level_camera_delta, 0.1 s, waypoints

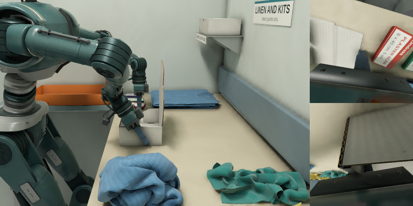R -31 431 989, 55 83 -5, -4 9 99, 14. L -73 432 1374, 1 100 -5, -4 5 100, 0. Base. Camera 455, 0 28 96, 100 0 0

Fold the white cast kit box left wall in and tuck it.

R500512498498500498498 L506502502500500500500 B500500500
